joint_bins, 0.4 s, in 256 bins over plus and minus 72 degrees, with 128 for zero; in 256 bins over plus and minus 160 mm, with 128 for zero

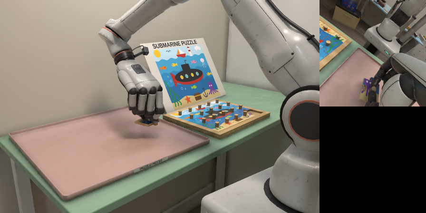R joints -12 36 80 -40 125 140, 544 95 55, 0 2 -100, -99 -13 0, 0, tips 24 50 154, 26 80 156, 9 64 90, -14 60 80, -31 59 72. Torso joints 372. Base. Camera -204 538 374, 80 -53 -30, -55 -83 -1

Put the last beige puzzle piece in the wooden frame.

129 114 148 109 110 95 0 128 128 128 128 128 128 128 129 127 128 129 127 128 128 128 128 128 128 128
